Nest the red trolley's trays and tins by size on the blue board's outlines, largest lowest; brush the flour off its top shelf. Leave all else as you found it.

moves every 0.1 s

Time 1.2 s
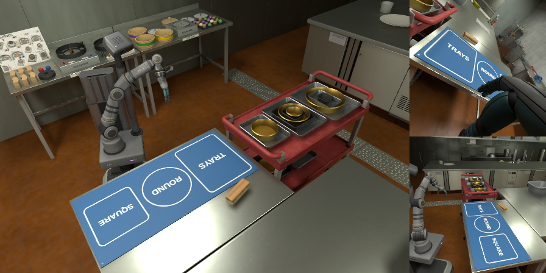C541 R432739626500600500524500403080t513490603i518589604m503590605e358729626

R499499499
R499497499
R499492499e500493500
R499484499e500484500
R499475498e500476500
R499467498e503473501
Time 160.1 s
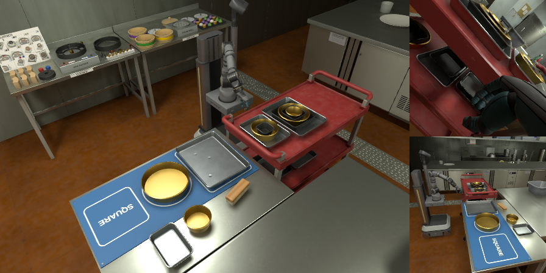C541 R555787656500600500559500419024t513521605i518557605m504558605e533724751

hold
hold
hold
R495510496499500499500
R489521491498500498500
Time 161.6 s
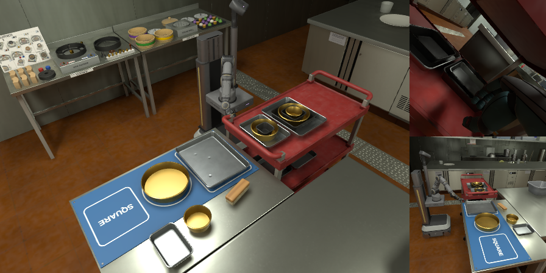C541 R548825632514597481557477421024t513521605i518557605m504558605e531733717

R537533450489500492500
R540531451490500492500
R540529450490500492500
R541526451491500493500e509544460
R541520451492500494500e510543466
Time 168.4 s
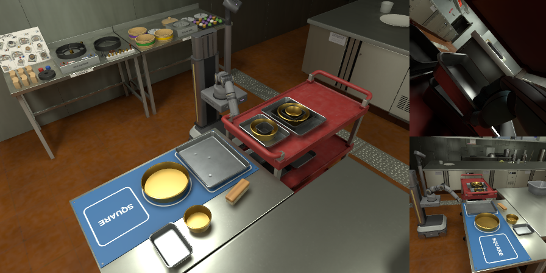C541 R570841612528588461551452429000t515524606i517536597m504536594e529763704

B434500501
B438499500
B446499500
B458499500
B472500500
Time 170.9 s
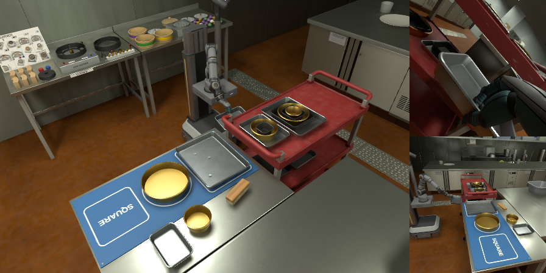C541 R529809669513598482558478421000t515524606i517536597m504536594e503730764

R499424500
R499425500
R499427500
R499436500
R500449500
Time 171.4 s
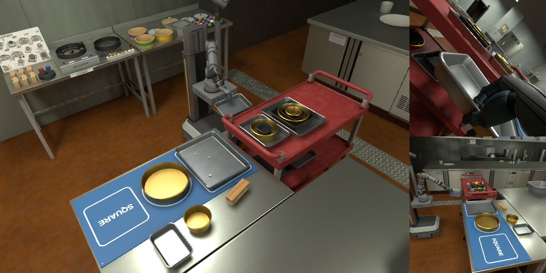C541 R529780669513598483558479421000t515524606i517536597m504536594e504727772

R500467500
hold
R500492500
hold
hold
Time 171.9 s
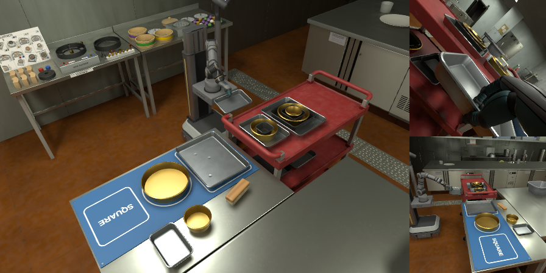C541 R529774669512598483558479421000t515524606i517536597m504536594e504727774

hold
R500499499
R500496499e500497499
R500490499e500491499
R500481500e500482500
R500473500e500475500
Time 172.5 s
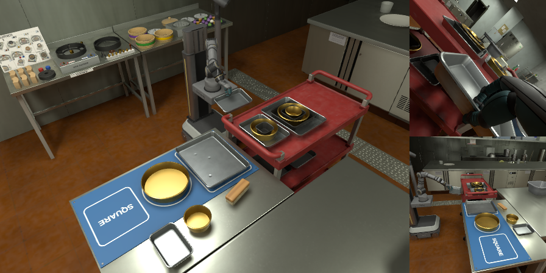C541 R529770669513598483558479421000t515524606i517536597m504536594e504725774

R500465500e500471500
R500465500e500470500
R500466499e500470500
R500468500e500470500
R500469499e500470500
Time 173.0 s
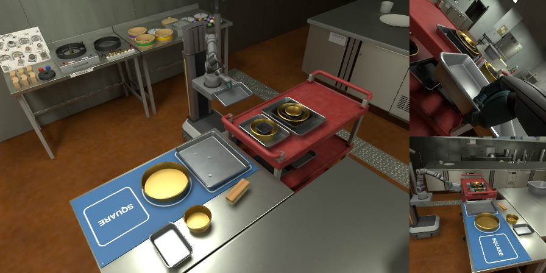C541 R529758669513598483558479421000t515524606i517536597m504536594e504714774

R500470500e500470500
R500469500e500470500
R500470500e500470500
R500470500e500470500
R500470499e500470500
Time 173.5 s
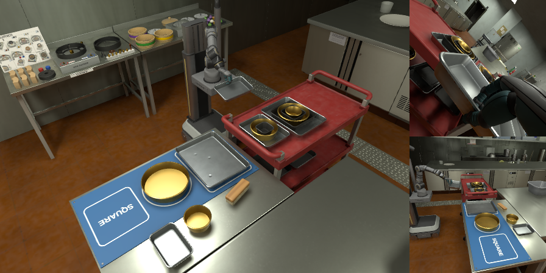C541 R529747669513598483558479421000t515524606i517536597m504536594e504703774

R500470499e500470500
R500473499e500470499
R500479500e500473499
hold
hold
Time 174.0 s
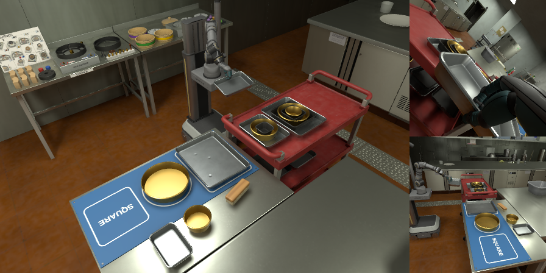C541 R529739669513598483558479421000t515524606i517536597m504536594e504693774

hold
hold
hold
B502502500
B508506500
B517511500
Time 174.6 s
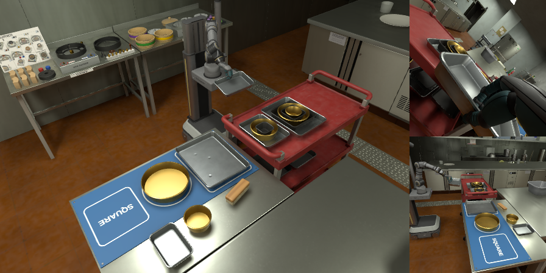C541 R531738668513598483558478421000t515524606i517536597m504536594e505692773

B526517500
B534523500
B541529500
B547534500
B552537500
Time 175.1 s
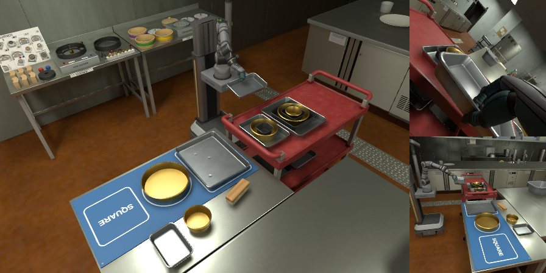C541 R553739661513598483558479421000t515524606i517536597m504536594e525692766

B556540500
B560542500
B562543500
B562543500
B560543500
